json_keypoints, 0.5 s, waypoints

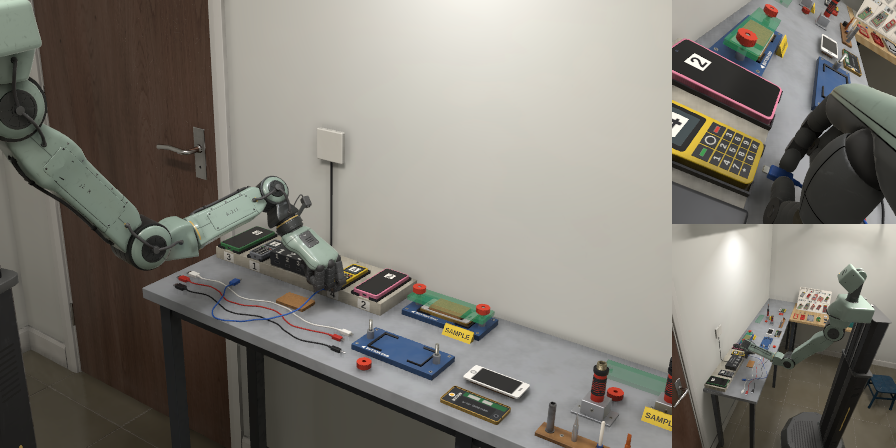R 619 -364 834, 11 -8 -99, -34 -94 4, 0, tips 23 41 128, 25 67 131, 8 54 75, -14 52 67. Base. Camera -976 -1083 1728, 85 37 -38, 40 -92 0
{"arm": {"points": [606.0, -354.2, 952.9, 622.9, -354.2, 833.7, 615.9, -373.4, 834.5], "thumb": [22.6, 41.1, 128.2], "index": [24.5, 67.4, 130.8], "middle": [8.1, 53.9, 75.4], "ring": [-13.6, 52.1, 66.8]}, "base": [0.0, 0.0, 0.000]}

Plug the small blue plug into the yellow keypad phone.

{"arm": {"points": [614.5, -356.8, 953.4, 631.2, -356.4, 834.1, 624.9, -375.7, 834.9], "thumb": [23.4, 45.5, 126.3], "index": [25.5, 62.5, 128.0], "middle": [8.1, 53.6, 76.0], "ring": [-13.5, 52.2, 66.7]}, "base": [0.1, 0.0, 0.001]}
